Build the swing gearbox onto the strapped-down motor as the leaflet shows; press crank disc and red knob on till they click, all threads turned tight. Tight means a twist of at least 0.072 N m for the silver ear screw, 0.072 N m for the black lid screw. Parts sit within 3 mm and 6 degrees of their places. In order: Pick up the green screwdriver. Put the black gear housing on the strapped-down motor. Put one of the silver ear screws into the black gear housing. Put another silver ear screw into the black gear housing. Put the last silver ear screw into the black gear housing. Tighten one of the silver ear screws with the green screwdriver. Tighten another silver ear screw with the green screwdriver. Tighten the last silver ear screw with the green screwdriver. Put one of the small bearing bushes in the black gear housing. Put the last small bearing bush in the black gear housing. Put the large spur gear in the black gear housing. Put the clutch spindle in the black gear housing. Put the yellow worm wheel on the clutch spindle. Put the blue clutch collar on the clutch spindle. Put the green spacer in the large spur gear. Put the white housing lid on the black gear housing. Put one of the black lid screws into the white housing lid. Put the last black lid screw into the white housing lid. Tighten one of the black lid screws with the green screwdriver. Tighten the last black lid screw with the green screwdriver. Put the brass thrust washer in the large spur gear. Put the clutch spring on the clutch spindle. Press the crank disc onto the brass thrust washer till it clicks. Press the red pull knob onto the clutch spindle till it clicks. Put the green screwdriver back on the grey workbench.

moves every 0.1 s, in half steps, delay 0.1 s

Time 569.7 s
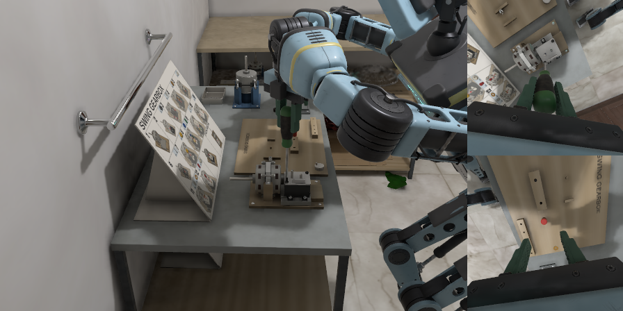C531 R544654578500600500401500513047e590610640 L529628492500600500566500425031e556591422

R501498533500558500500 L512460455498412501500e526466464
R498500536500564500500 L514474436498390501500e534470447
R498500536500564500500 L514480426499388498500e538476439
R498500536500566500500 L515482424500386500500
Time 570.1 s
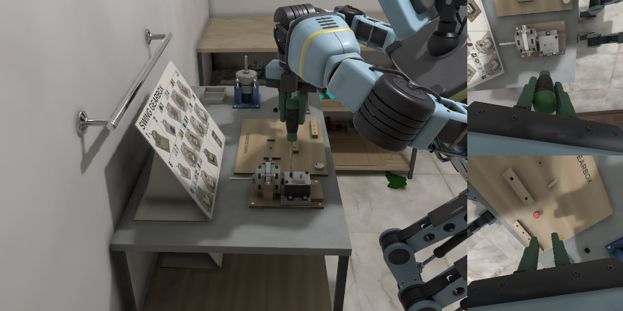C531 R544654585500600500415500552024e594610643 L531620483500600500595500470031e562583414

R498500536500564500500 L515486424498386501500
R498500536500564500500 L517488423497388500500
R498500536500564500500 L517486423499388498500
R497502534500564500500 L517486423500386500500
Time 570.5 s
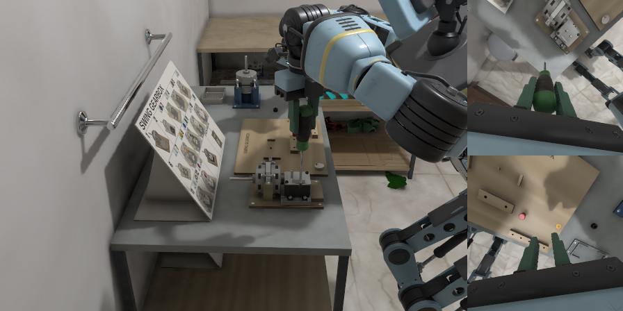C531 R544654592500600500444500583024e599611646 L534617469499600500591501543031e571581401

R499504533500564500500 L515486421500386500500e552492449
R500506527500560500500 L515486421497386500500e552496452
R499512523500554500500 L515486424497388500500e541510457
R497528517500532500500 L515488424498390501500e533526457
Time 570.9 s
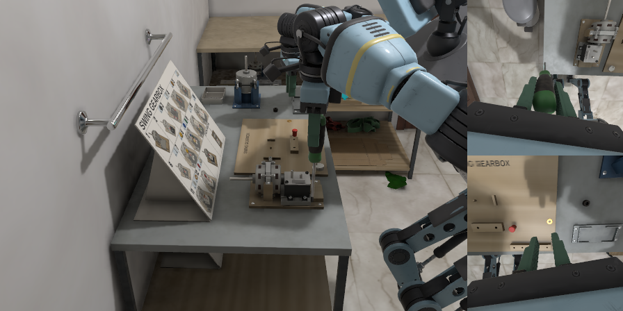C531 R544654599500600500489500599024e603612648 L537614451500600500528500596031e582581389

R499544513 L514488422498388501500e539522458
R500552507500502500500 L514488426500388500500e535524463
R500552503 L515488434500386500500e533518470
R500550500 L511492446497386500500e526516477
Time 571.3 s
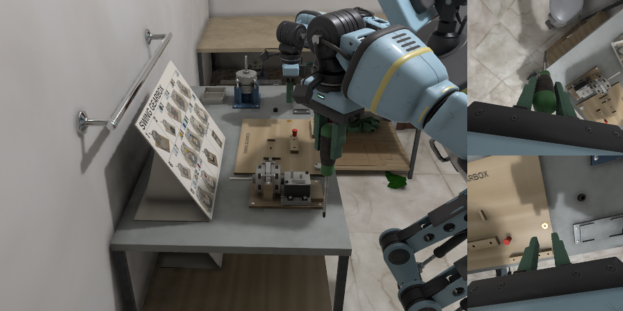C531 R543663603500600500509500600024e605614649 L541611433500600500438500579031e590586380

R500542500 L509492460497394500500e516516484
R500524500 L505496479500436500500e509508491
R500508500 L501498494500478500500
hold
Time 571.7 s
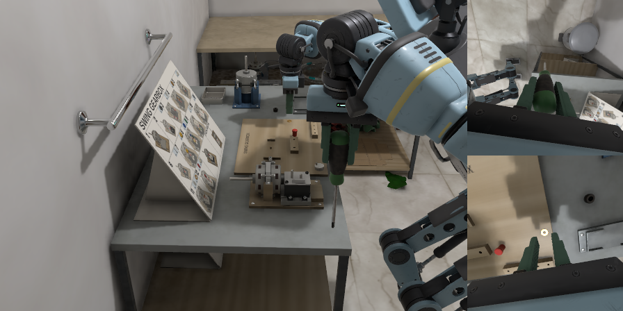C531 R543671603500600500509500600024e606616649 L543609424500600500402500520031e594589376

hold
hold
R500504500
R500508500
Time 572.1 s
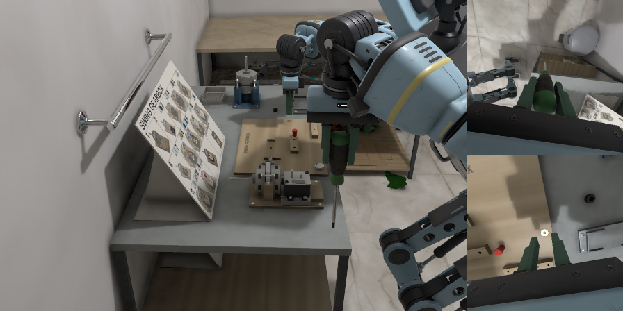C531 R543672603500600500509500600024e606616649 L543609424500600500402500518031e594588376

R502512499
R502512499
R502512499
R500512500
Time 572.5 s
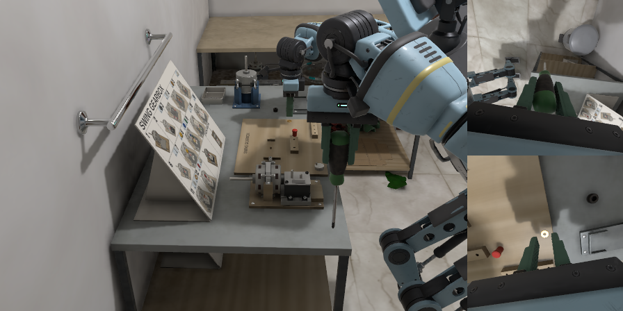C531 R544674602500600500509500600024e606617649 L543609424500600500402500519031e594588376

R500512500
R500510500
R500510500
R500510500
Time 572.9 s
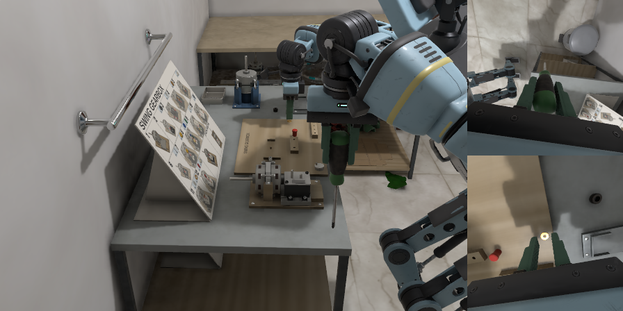C531 R544676602500600500509500600024e606617649 L543609424500600500402500519031e594588376

R500510500
R500510500
R500510500
R500508500
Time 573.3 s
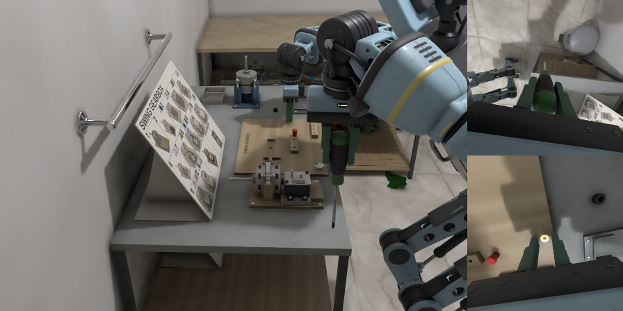C531 R544679602500600500509500600024e606618649 L543609424500600500402500519031e594588376

R500508500
R500510500
R500508500
R500500500
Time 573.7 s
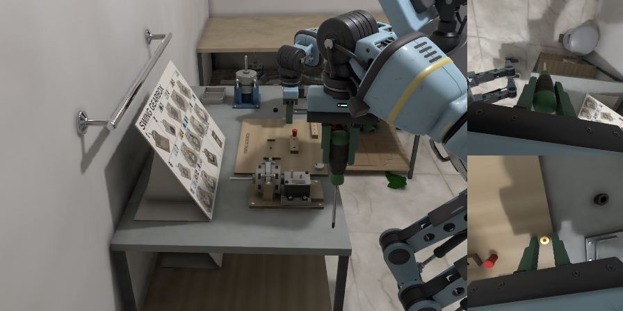C531 R544680602500600500509500600024e606619649 L543609424500600500402500519031e594588376

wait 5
R500500500500500500495
hold
R500500500500500500495
R500500500500500500495
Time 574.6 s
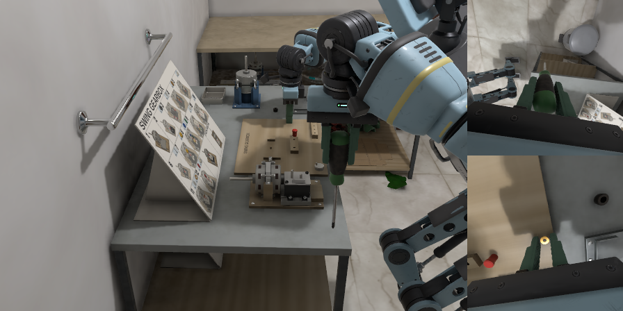C531 R544680602500600500509500600018e606619649 L543609424500600500402500519031e594588376

hold
R500500500500500500495
hold
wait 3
R502474499
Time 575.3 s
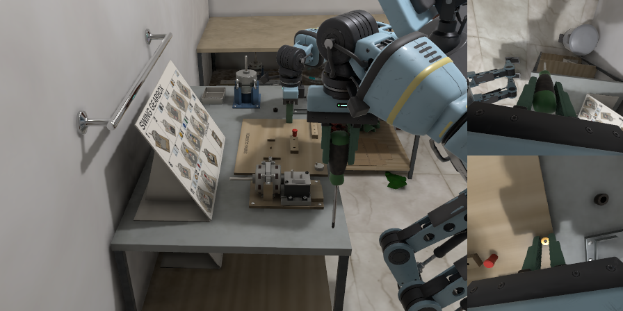C531 R544680603500600500509500600014e606619649 L543609424500600500402500519031e594588376

R500450493
R499442467
R497452436
R496468415
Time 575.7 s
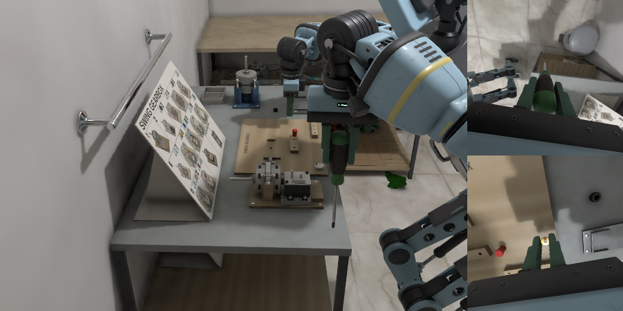C531 R544672599500600500509500600014e604617648 L543609424500600500402500519031e594588376

R496482403e433490464
R495488399e429490457
R494488397e426492450
R496490400e429498444
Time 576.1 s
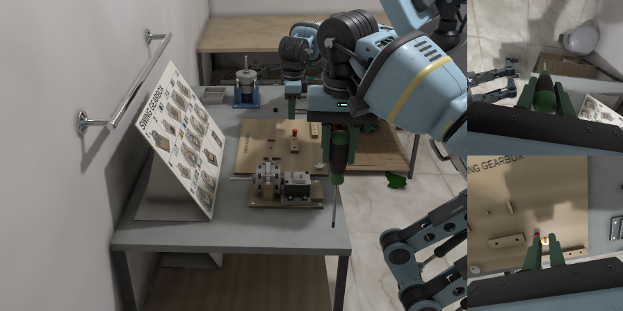C531 R542667582500600500509500600014e590615640 L543609424500600500402500519031e594588376

R495486399e430494439
R496488400e432490431
R495490399e435494428
R493488400e441490422
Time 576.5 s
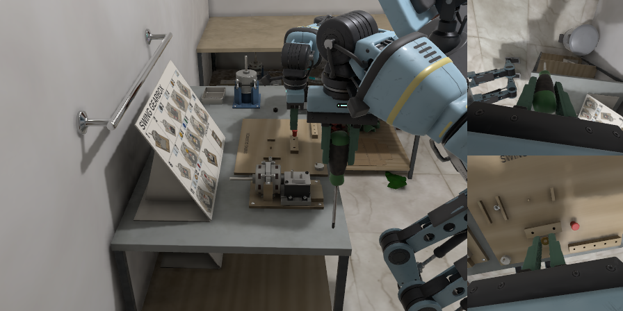C531 R541664557500600500509500600014e574614627 L543609424500600500402500519031e594588376

R496488400
R495486399
R495490399
R493488400
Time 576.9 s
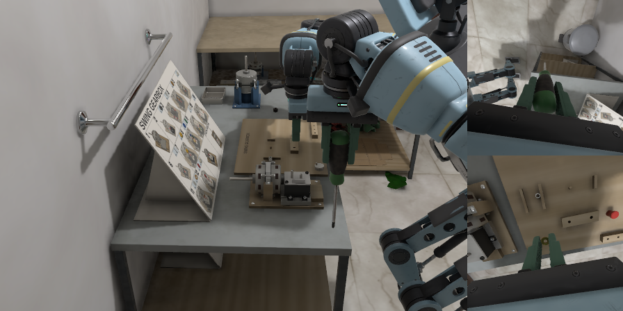C531 R540662538500600500509500600014e562612609 L543609424500600500402500519031e594588376

R495488399
R495488399
R496488400
R497492405
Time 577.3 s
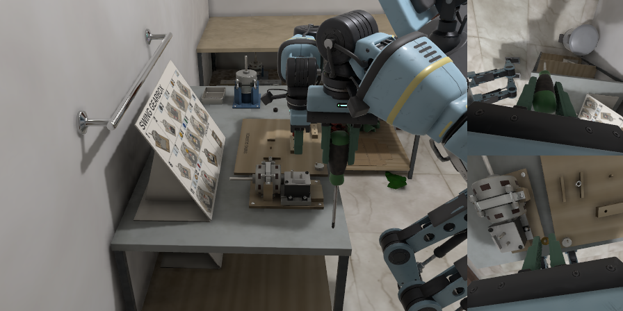C531 R539659513500600500509500600014e555610589 L543609424500600500402500519031e594588376

R496498417
R495514445
R497526475e499502474
R500520493e499502496
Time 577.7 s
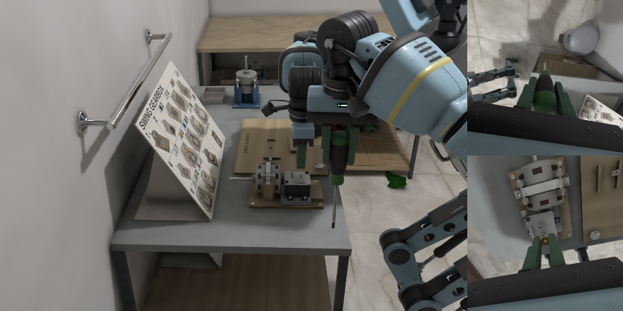C531 R538659496500600500509500600014e553610572 L543609424500600500402500519031e594588376

hold
hold
hold
hold
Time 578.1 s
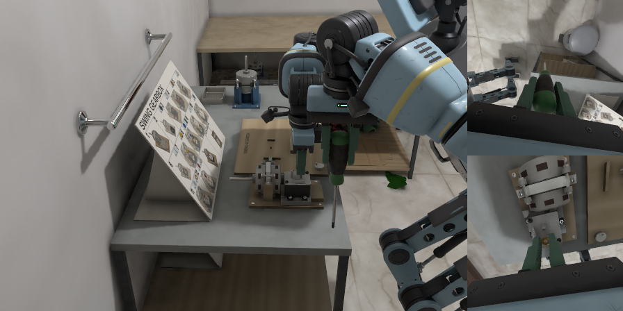C531 R538661495500600500509500600014e553610571 L543609424500600500402500519031e594589376

R500504503
R500506503
R500508503
R500508503
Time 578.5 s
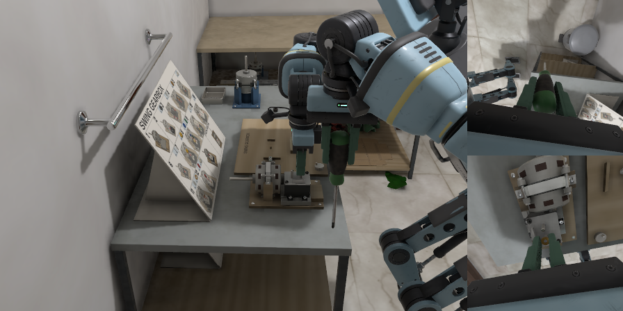C531 R538662495500600500509500600014e553610571 L543609424500600500402500519031e594589376

R500508503
R498508501
R500508500
R500510500
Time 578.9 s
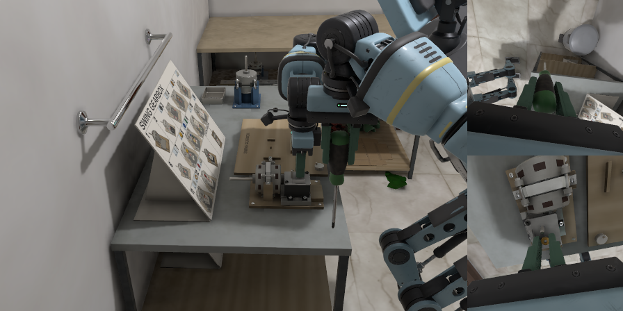C531 R538664496500600500509500600014e553611572 L543609424500600500402500519031e594589376

R500510500
R500508500
R500508500
R500508500
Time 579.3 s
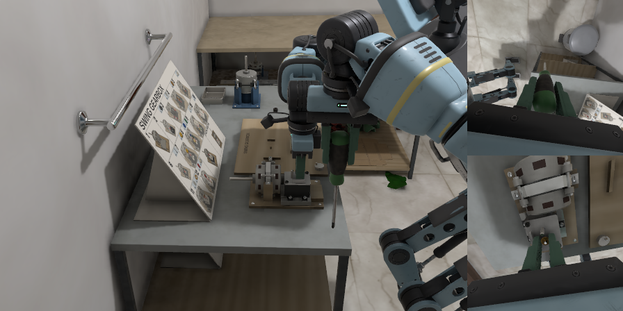C531 R538666496500600500509500600014e553612572 L543609424500600500402500519031e594589376

hold
R500502500
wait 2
R500502500500500500510
R500502500500500500505
hold
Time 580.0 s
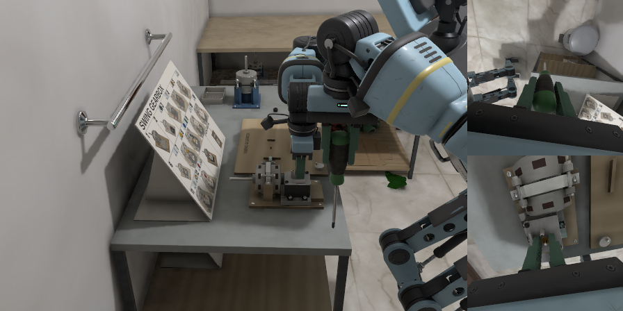C531 R538667496500600500509500600018e553613572 L543609424500600500402500519031e594589376

hold
R500486500
R498460501
R492452523
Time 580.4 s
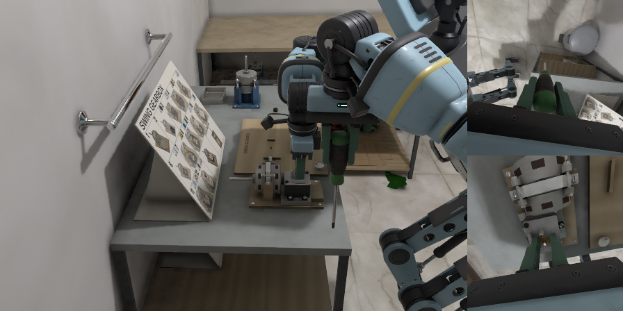C531 R538667496500600500509500600019e553612572 L543609424500600500402500519031e594589376

R479474561
R468498591
R463514601
R463522601
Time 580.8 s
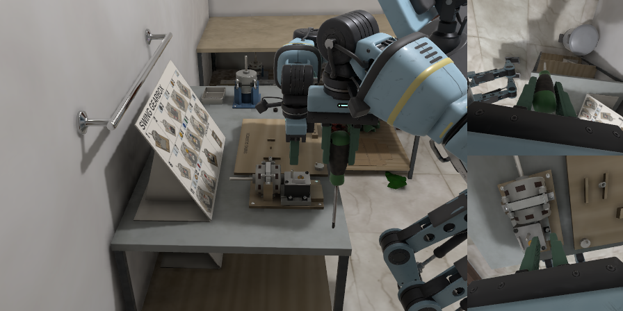C531 R534660507500600500509500600019e554610582 L543609424500600500402500519031e594589376

R465526600
R466524597
R467524592
R474528574
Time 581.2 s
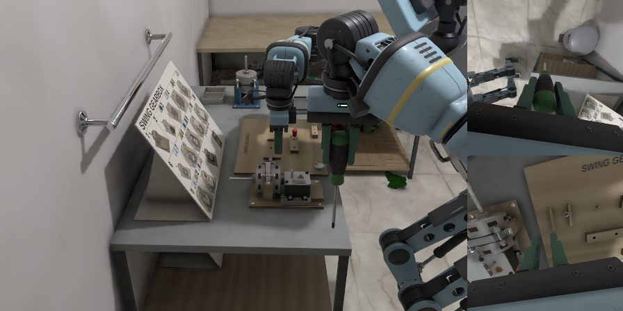C531 R526665529500600500509500600019e558613600 L543609424500600500402500519031e594589376

R484532543
R492528520
hold
R500502500
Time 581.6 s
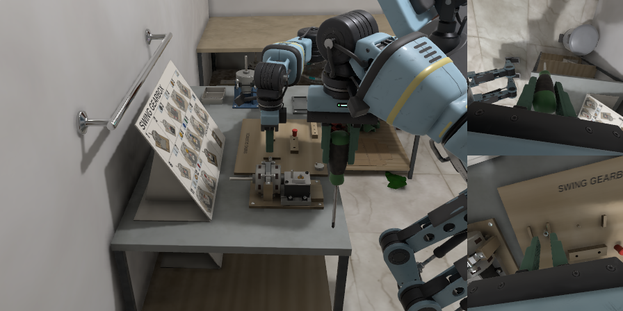C531 R522671540500600500509500600019e561617607 L543609424500600500402500519031e594589376

hold
hold
R502514499
R502528499
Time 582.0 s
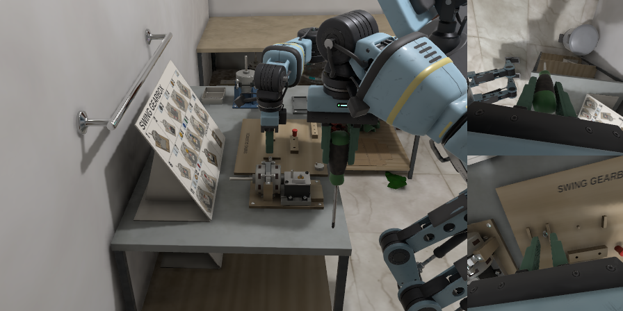C531 R522672540500600500509500600019e561617607 L543609424500600500402500519031e594589376

R502532499e501508502
R502526499
R500514500
R500506500
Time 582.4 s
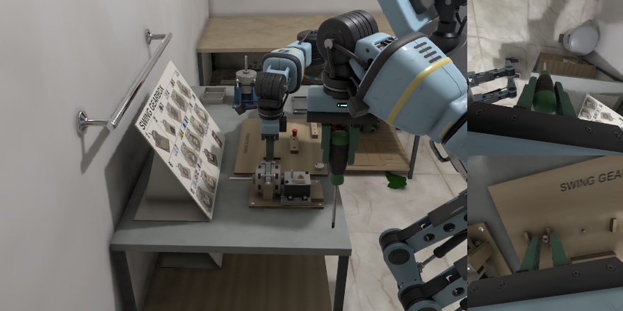C531 R523678540500600500509500600019e561619607 L543609424500600500402500519031e594588376

hold
R500500500500500500497
hold
R500500500500500500497
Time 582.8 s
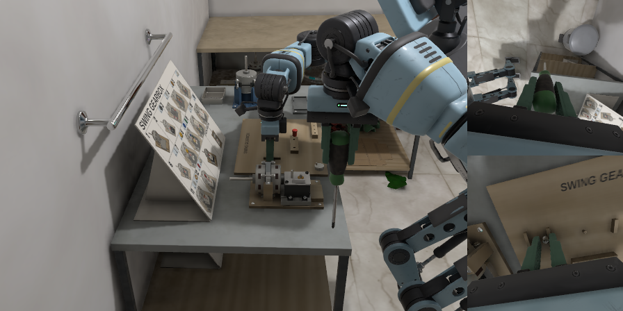C531 R523678540500600500509500600016e561619607 L543609424500600500402500519031e594588376

hold
R500500500500500500497
hold
R500500500500500500497
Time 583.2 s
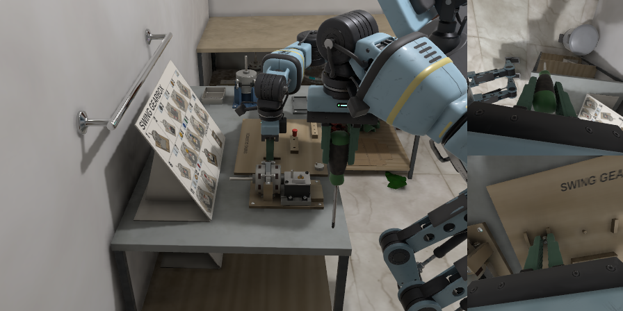C531 R523678540500600500509500600010e561619607 L543609424500600500402500519031e594589376

hold
hold
hold
R500472500
R503444493
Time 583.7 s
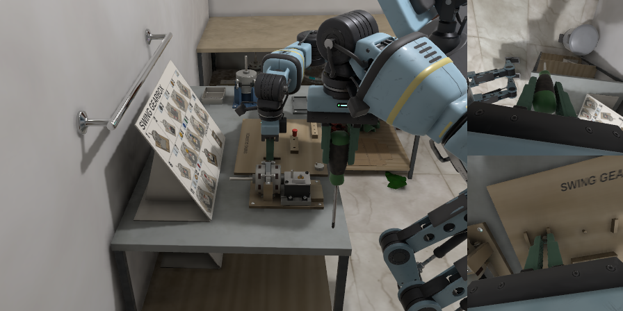C531 R523678540500600500509500600009e561619607 L543609424500600500402500519031e594589376

R509432464
R516440432
R519450409
R522462402
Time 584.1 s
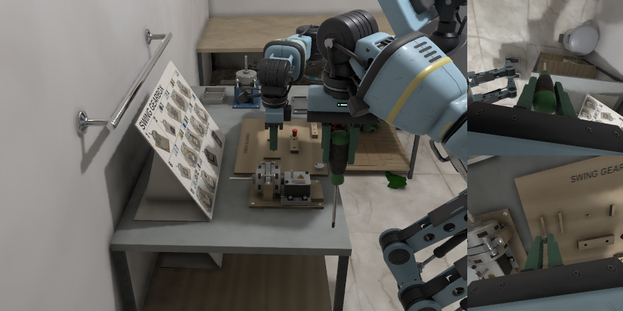C531 R525664530500600500509500600009e559613602 L543609424500600500402500519031e594588376

R525466400
R522468399
R522470399
R520474410
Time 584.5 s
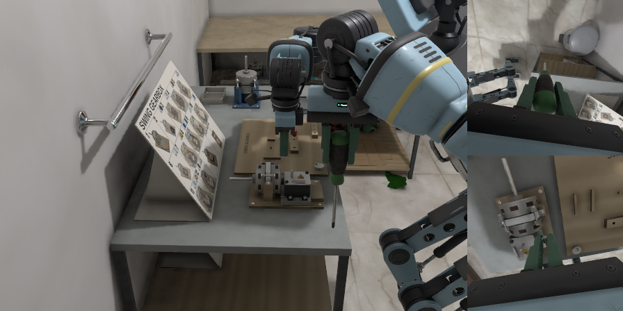C531 R530657508500600500509500600009e554609583 L543609424500600500402500519031e594588376

R516494435
R508514463
R502516486
hold
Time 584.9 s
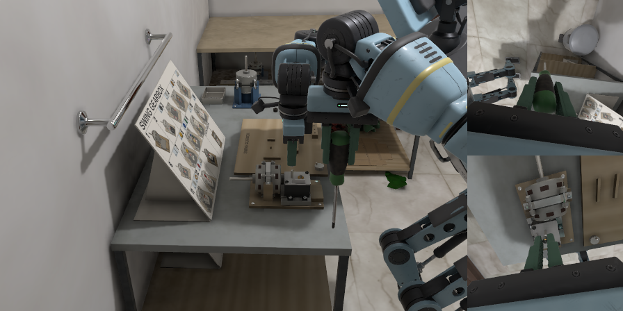C531 R532656496500600500509500600009e553608570 L543609424500600500402500519031e594588376

hold
hold
R498502501
R498504501
R500506503
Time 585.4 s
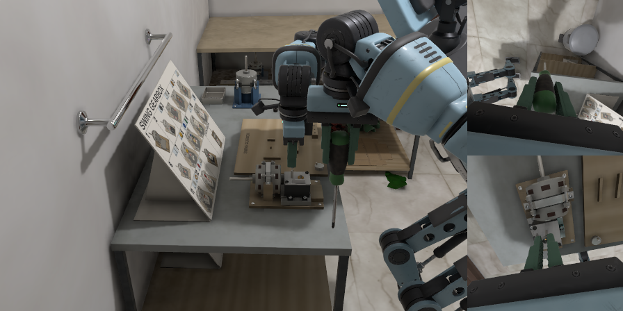C531 R532657496500600500509500600009e553609570 L543609424500600500402500519031e594589376

R500506503
R500508503
R501508502
R500510500
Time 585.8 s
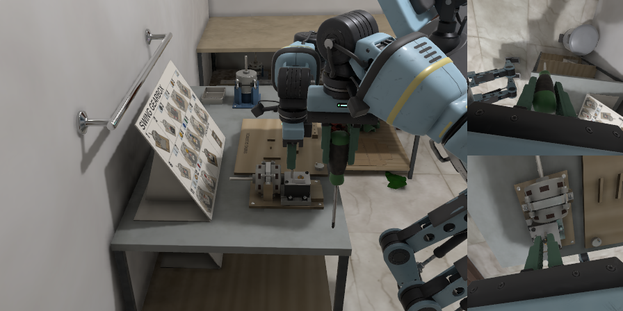C531 R532658496500600500509500600009e553609571 L543609424500600500402500519031e594589376

R500510500
R500512500
R500510500
R500510500
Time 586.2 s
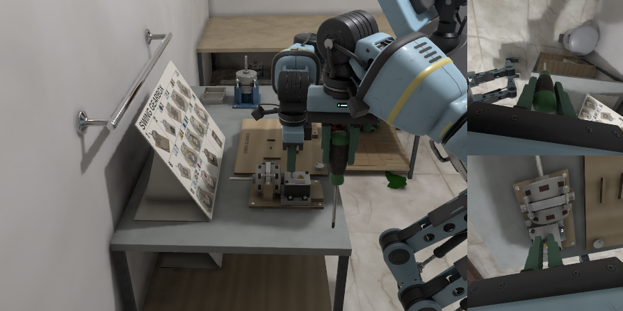C531 R532661496500600500509500600009e553610571 L543609424500600500402500519031e594589376

R500510500
R500512500
R500510500
R500510500
